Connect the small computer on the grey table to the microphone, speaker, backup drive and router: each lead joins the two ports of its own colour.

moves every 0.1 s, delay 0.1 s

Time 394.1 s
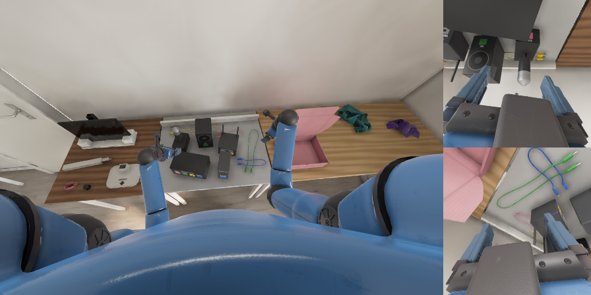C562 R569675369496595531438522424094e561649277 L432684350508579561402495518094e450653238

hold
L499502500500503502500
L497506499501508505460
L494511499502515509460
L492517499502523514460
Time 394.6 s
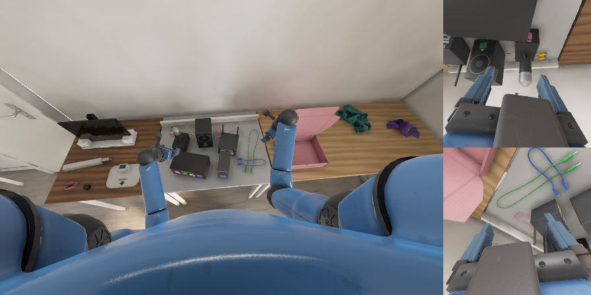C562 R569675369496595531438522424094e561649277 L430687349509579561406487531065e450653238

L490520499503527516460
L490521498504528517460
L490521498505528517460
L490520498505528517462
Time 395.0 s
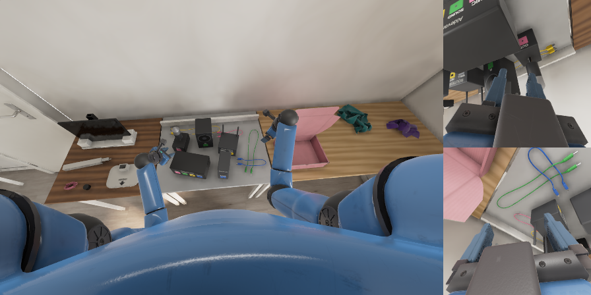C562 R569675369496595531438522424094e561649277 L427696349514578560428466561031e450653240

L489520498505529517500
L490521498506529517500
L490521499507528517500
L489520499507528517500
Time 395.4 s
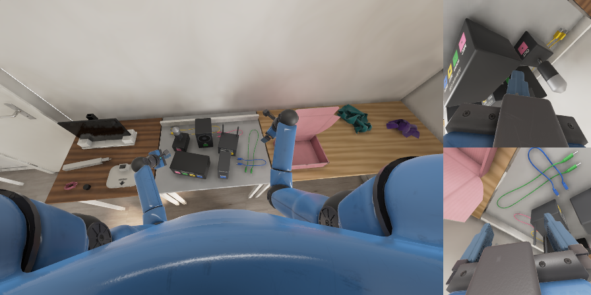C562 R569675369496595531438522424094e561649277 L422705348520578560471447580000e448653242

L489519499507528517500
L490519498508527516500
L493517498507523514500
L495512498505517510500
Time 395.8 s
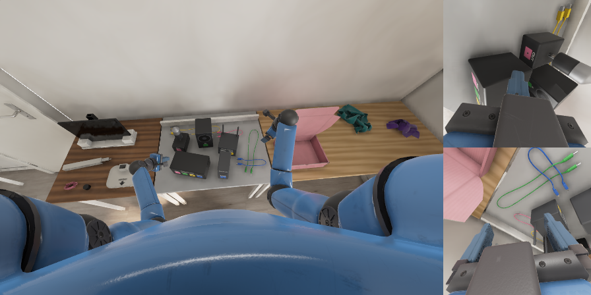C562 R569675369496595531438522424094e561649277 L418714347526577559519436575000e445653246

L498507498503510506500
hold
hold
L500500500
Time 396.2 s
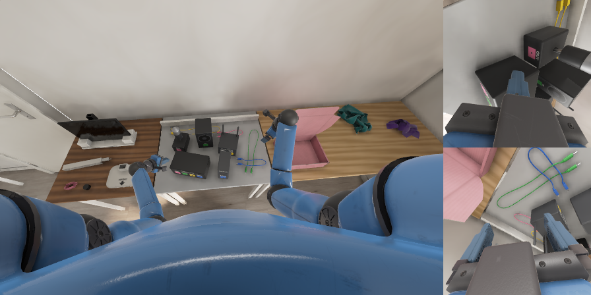C562 R569675369496595531438522424094e561649277 L417716347527577558533436569000e444653248

L501504501
L501509503
L501516505
L503520505
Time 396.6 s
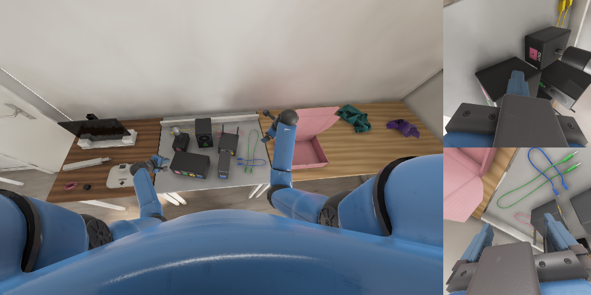C562 R569675369496595531438522424094e561649277 L417721348527577558533436569000e443653250

L505519504
L506515503
L506508501
L506503499
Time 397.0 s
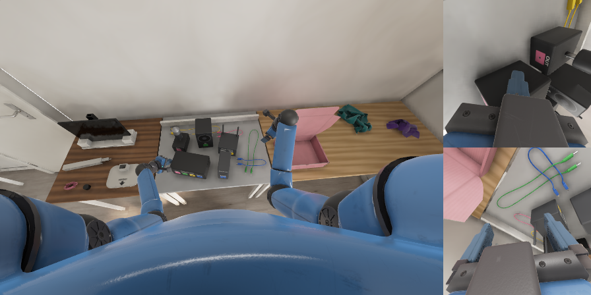C562 R569675369496595531438522424094e561649277 L419727350527577558533436569000e442652252

L506500499
L506499499
L508499498
L510499498
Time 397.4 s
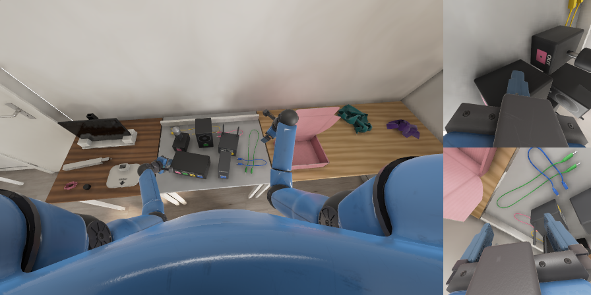C562 R570675369496595531439522424094e562649277 L421728350526577559533436570000e443652251

L512499497
R503500499 L514499496
L515500496
L515500496
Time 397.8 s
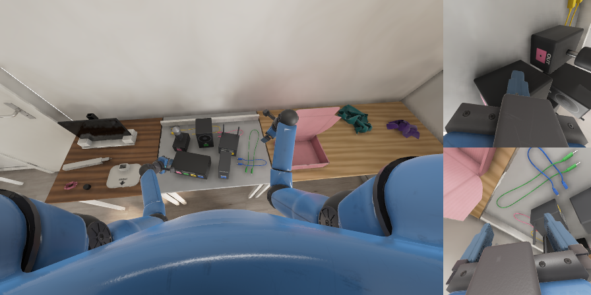C562 R570675369496595531439522424094e562649277 L423727349525577559532436570000e445653250

L516500495
L516500495
L517500495
L517500495
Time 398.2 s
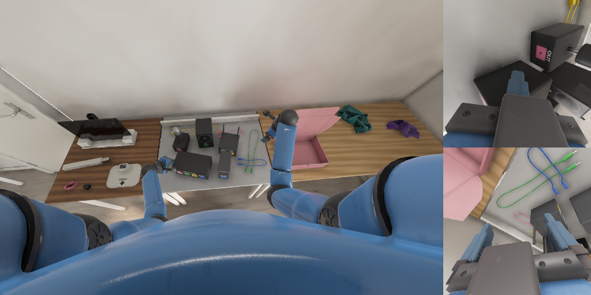C562 R570675369496595531439522424094e563649277 L425727349524577559532436570000e446653248

L516501495
L515501496
L512501496
L507501496
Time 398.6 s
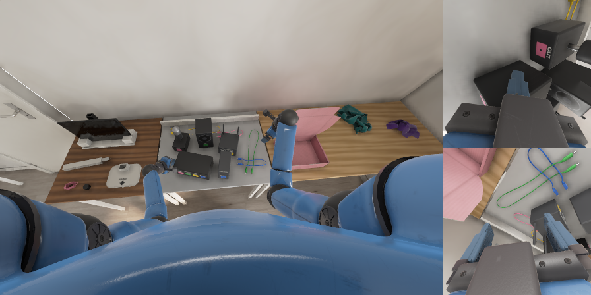C562 R570675369496595531439522424094e562649277 L427727349525576560532436569000e446653248

L502501497
L498501498
L496501499
L495500501
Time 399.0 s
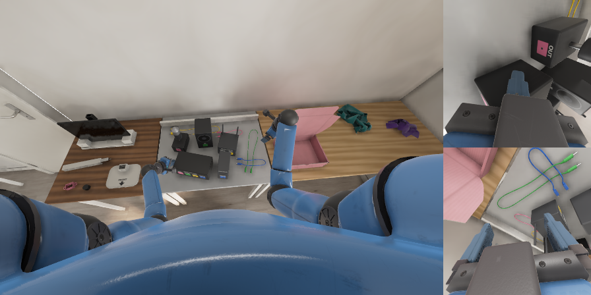C562 R569675369495595531438522424094e561649277 L425728349527577558533436569000e444653249

hold
hold
hold
L500499499
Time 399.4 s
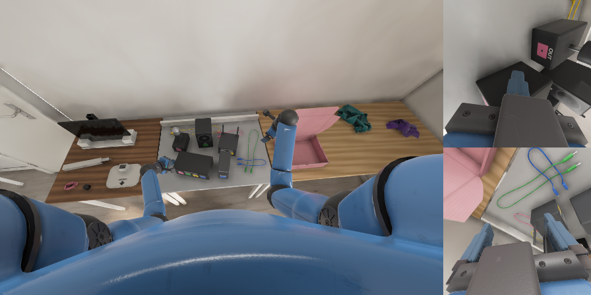C562 R569675369496595531438522424094e561649277 L424728349527577558532436569000e444653250

L500498499
L500495499
L499490498
L497483495500501500500
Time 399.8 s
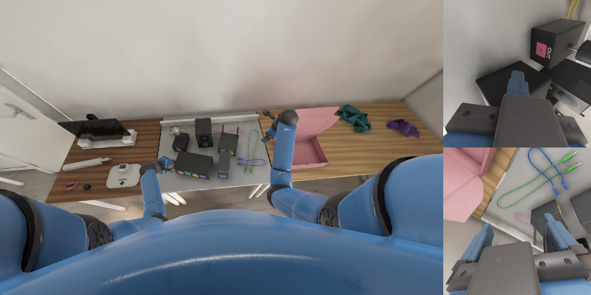C562 R569675369496595531438522424094e561649277 L424726349527577558533436569000e444653249

R499501499500498499460 L497477494500502501500
R497504498500492498460 L498478495502506505500
R495507497501485496460 L498482496504512509500
R492512495501478493500 L499487498507518513500
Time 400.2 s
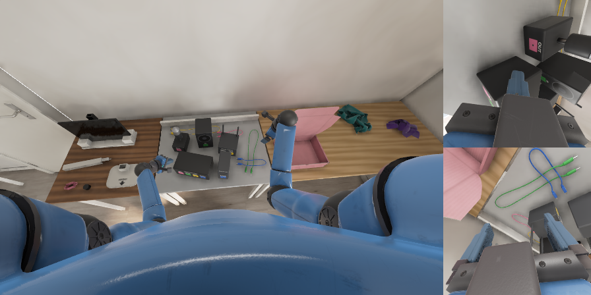C562 R568677369495595531446524419088e561649277 L423717346527577558541436565000e446653246

R489515494501472491460 L500492499509523517500
R487516494501469491460 L500494500509525518500
R488516494502469491500 L500493500509525519500
R488517493502469491500 L500493500509525519500
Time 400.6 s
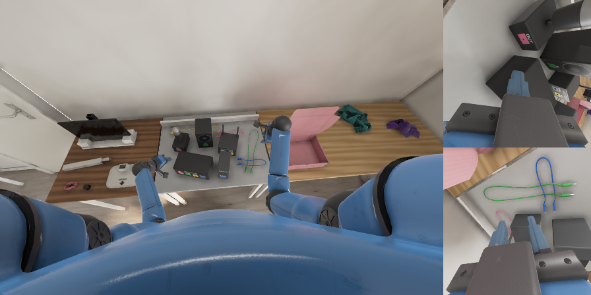C562 R563684366494595531494530405027e559651271 L423713346527577558579448532000e447653244

R488517494502469491500 L500494500509525519500
R489516494502469490500 L499494500510525519500
R488516493502468490500 L500494500510525519500
R488516493502468491500 L500494500509525519500
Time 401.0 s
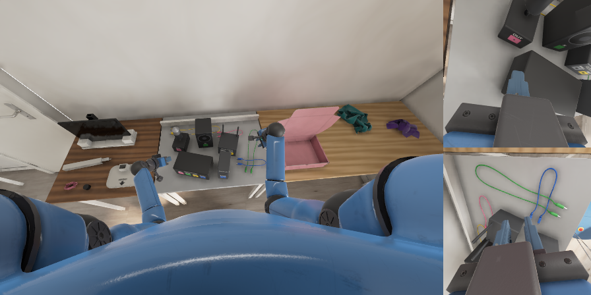C562 R558692363493595531544530415027e558652267 L422710346527576559596472492000e447653244

R488517494502469491500 L500494500509525519500
R488516494502469491500 L500494500509525519500
R489516493502469491500 L500493499509525519500
R489516493502469491500 L499493500510526519500
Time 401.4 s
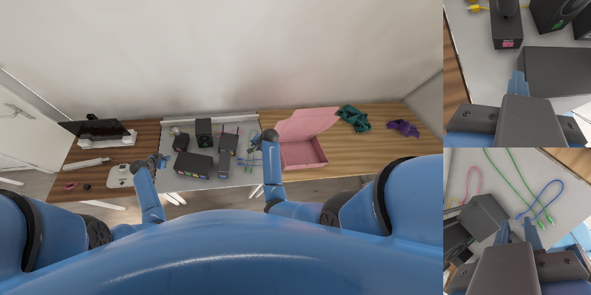C562 R553698360492595530578525443027e557652264 L423708346527577558591500458000e447653244

R488516494503468491500 L499494500510526519500
R488517494503468491500 L500494500510525519500
R488517494503469491500 L500494499510525519500
R488516494503469491500 L499494499510525519500
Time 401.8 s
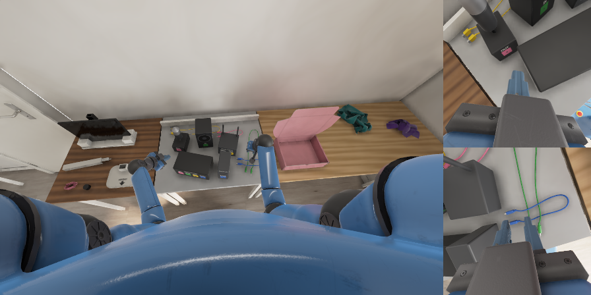C562 R548706358491595530598514488027e557653260 L422705346528576559563532429000e447653243

R488516494503469491500 L498495499510525519500
R488516493503469491500 L499495499510524519500
R489516493503469491500 L499495500510524519500
R489516493503469491500 L499495500510524519500
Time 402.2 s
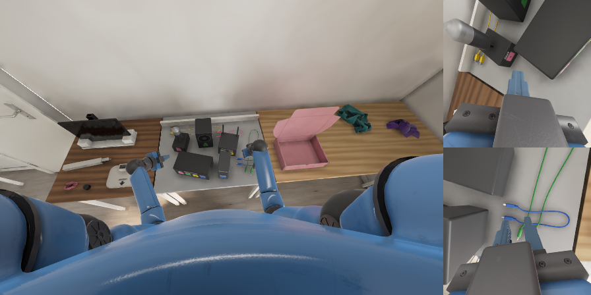C562 R542714355490595530594499535027e556653258 L422703346528575560520556420000e448653243

R488516494503469491500 L499494499510524518500
R488516494503469491500 L500494499510524518500
R488516494504469491500 L501493501509523518500
R488516494504469491500 L503493501507521518500
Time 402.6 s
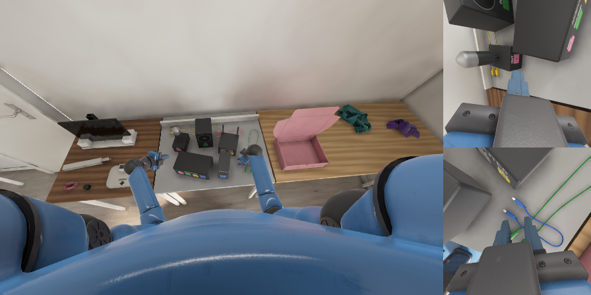C562 R537721352489595529565485574027e556653257 L422700345529574560474567430000e448653243

R488517493504469491500 L505492502505519517500
R489516494503470491500 L506492502502516515500
R490514494503472492500 L507491503500514513500
R492510496503479495500 L506493502499510510500
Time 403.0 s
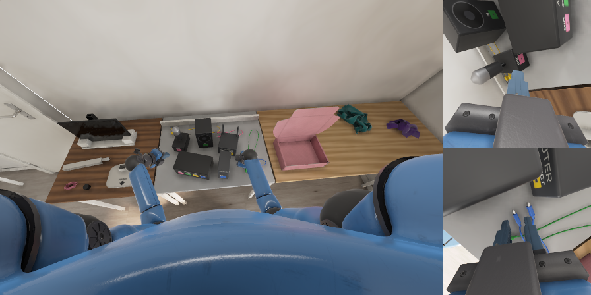C562 R531729349488595529517473595027e555653256 L424696347526579556438558447000e447653244

R495507497502487497500 L504495502499505506500
R498503499501493498500 L502497500499502502500
hold
hold
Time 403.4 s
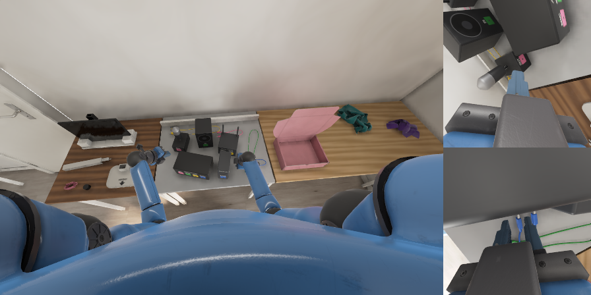C562 R530731348487595529503471596027e555653256 L425695347524581554432553450000e447653244

hold
R500504501499501500500
R500508503498501500500
R500514506498500501500
R500518507498500501500
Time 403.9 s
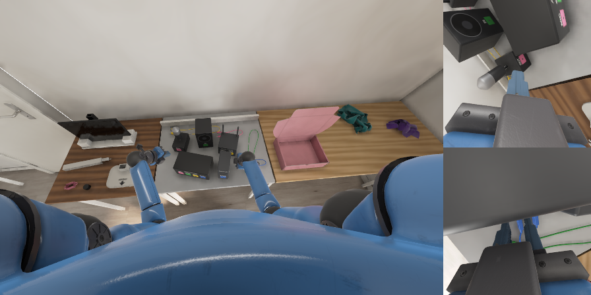C562 R530734349487595528504473596027e555653260 L425695347524581554432554450000e447653244

R500518506498501500500
R499515504
R499510502 L500500500
R500506501
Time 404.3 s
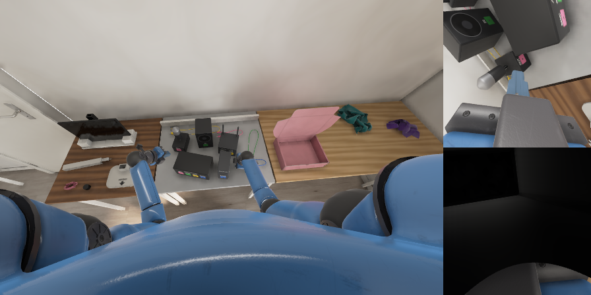C562 R530741351487596526505475597027e554652265 L425695347524581554432554450000e447653244

hold
hold
R500500500500500500473
hold
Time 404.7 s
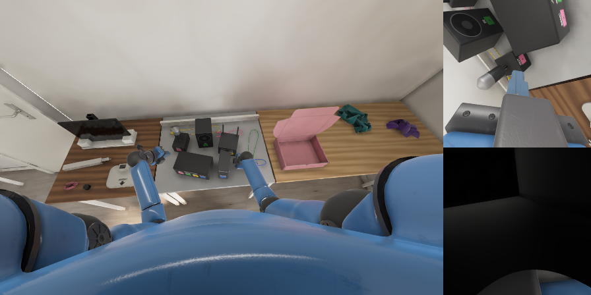C562 R530742352487596526505475597027e553652266 L425695347524581554432554450000e447653244

hold
hold
hold
hold
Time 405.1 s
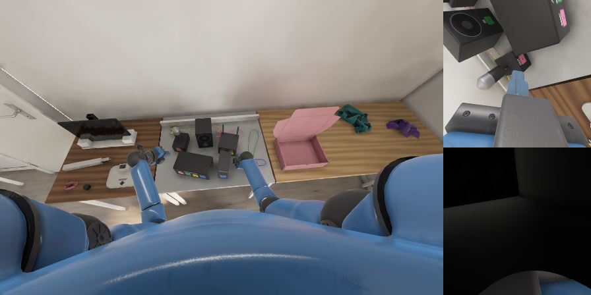C562 R530742352487596526505475597009e553652266 L425695347524581554432554450000e447653244

hold
hold
R500495500
R500489500500500501500 L501500500
R498479500500500504500 L505499499501500500500
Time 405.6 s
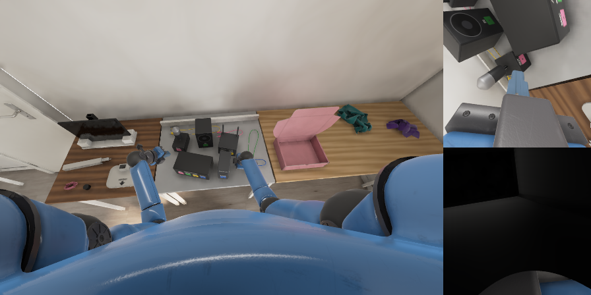C562 R530741352487596526505475597009e553652266 L425695347524581554432554450000e447653244

R496469501501501508500 L511499498502499499500
R495460505500504512500 L519499497503499498500
R496454509498508514500 L526500495504499498500
R497455514493513513500 L528499495505499498500
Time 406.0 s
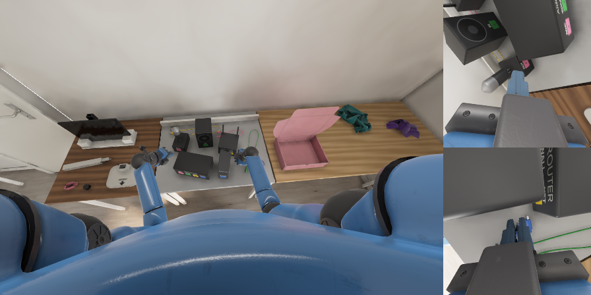C562 R528726354475593527513476596009e555653261 L432695346525578557434557451000e449653241

R496460518487517511500 L528500496505499497534
R489469521483519512500 L527500497505499497500
R480478522481518513500 L526500497505499497500
R468485521484515514500 L524500496505499498500
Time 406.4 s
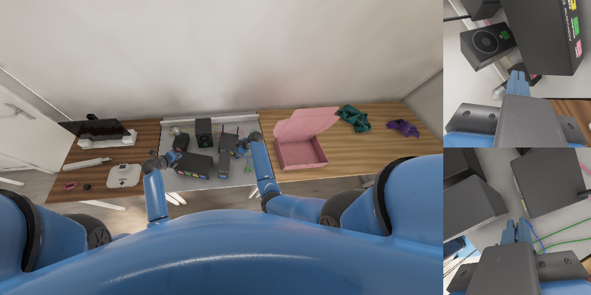C562 R523709363461591513543505590009e554650276 L445695344527572564437563455015e452653230

R457490519489512514500 L523500496504499498500
R450494515494510513500 L522499496504499497500
R447494510496508513500 L521499496504499497500
R447492503495509514500 L523499495505499498500
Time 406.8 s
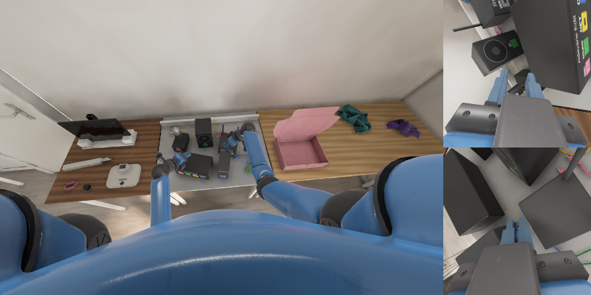C562 R501706369445583509553527580009e549645286 L455695343528567569440568458034e452652224

R451488496493511513500 L526499495505499498500
R459483485486513510500 L530499494505499497500
R468481476479513507500 L534499493506499496500
R478487472475509501500 L537499493507499496500
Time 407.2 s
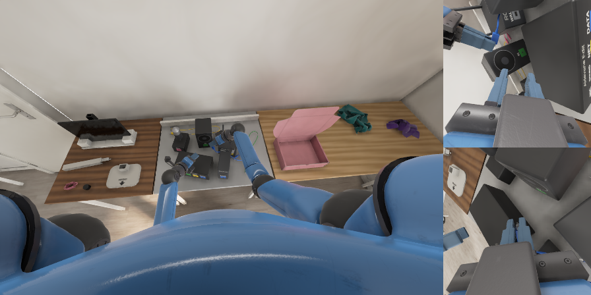C562 R483699363435576504562550561009e546645285 L469694341529560575444574463034e449651217

R487495473475504497500 L537500493506499496500
R495501481481500496500 L529499496505500497500
R501505488488498496500 L519499498503500498500
R502503495494499497500 L509500499
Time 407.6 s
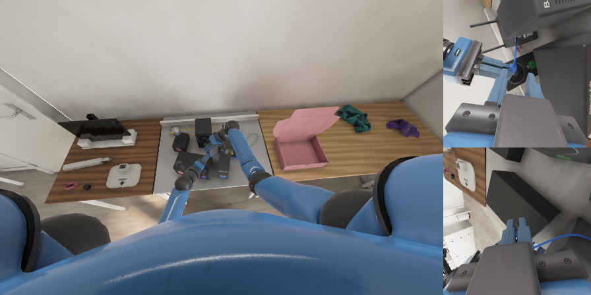C562 R480699354439577483566562543009e543643290 L482694339530553579447579468034e444650216

R501501498 L503500499
hold
hold
hold
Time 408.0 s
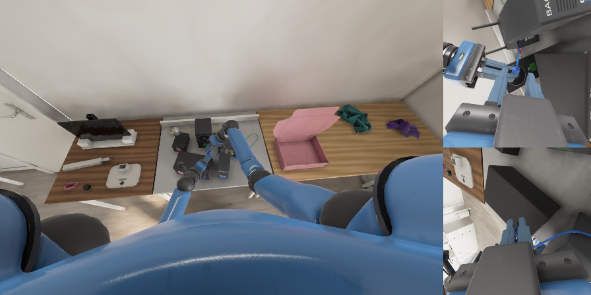C562 R480699354440578482567561542009e542643290 L482694339531553579448579468034e443650216

hold
hold
hold
hold
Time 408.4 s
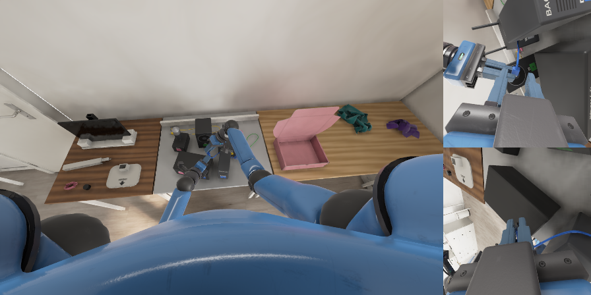C562 R480699354440578482567561542009e542643290 L482694339531553579448579468034e443650216

hold
hold
hold
L501501503
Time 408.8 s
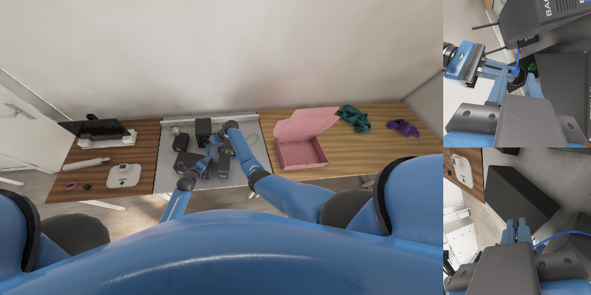C562 R480699354440578482567561542009e542643290 L482694339531553579448579468034e443650216

L503504507500501500500
L505507511
L506508514500501500500
L506508513
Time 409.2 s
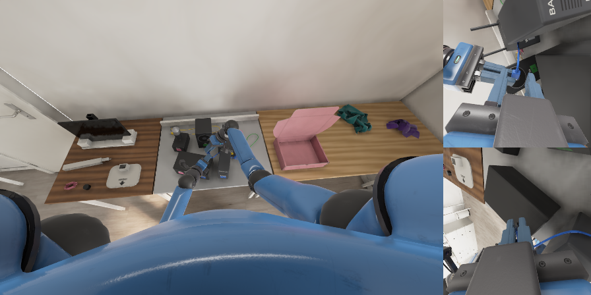C562 R480699354440578482567561542009e542643290 L484697342532553579447579468034e444651219

L504507511
L503505508
L502503504
hold
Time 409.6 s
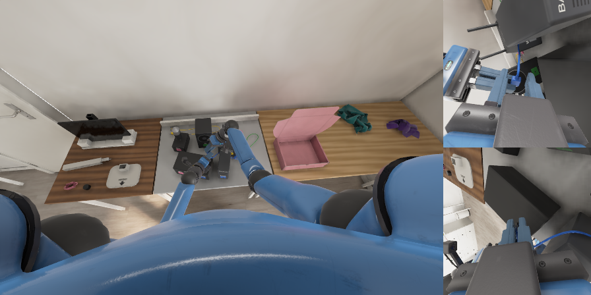C562 R480699354440578482567561542009e542643290 L486700347532553579447579469034e446652225

hold
L500499500500500500466
hold
hold
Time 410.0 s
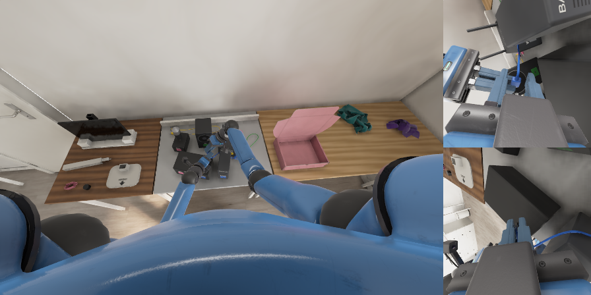C562 R480699354440578482567561542009e542643290 L486700347532553579447579469034e446652225

L500500500
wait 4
R500500500500500500520
hold
hold
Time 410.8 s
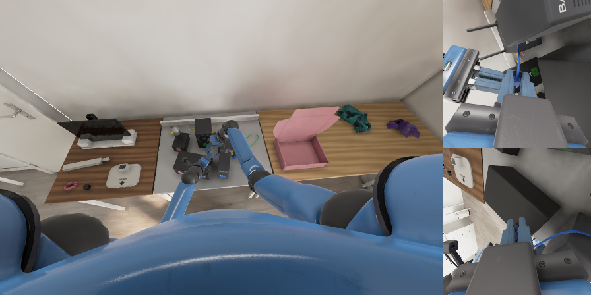C562 R480699354440578482567561542009e542643290 L486700347532553579447579468016e446652225

hold
hold
hold
R502497500
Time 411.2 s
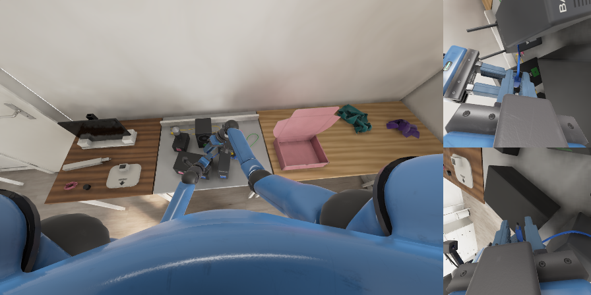C562 R480699354440578482567561542029e542643290 L486700347532553579447579469016e446652225

R505493501
R511486503 L501499500
R517479506 L502497501500500501500
R524475510500499501500 L507492506499501503500
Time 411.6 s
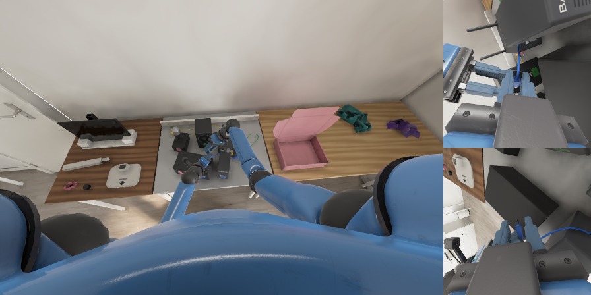C562 R483696355440578482567561542029e544643290 L486700347532553579447579468016e446652226

R530474516499498501500 L516488512497502505500
R536477520499498500500 L526486517497503508500
R541483521499498499500 L536486520497504511500
R543489517499498499500 L541489513496505514500
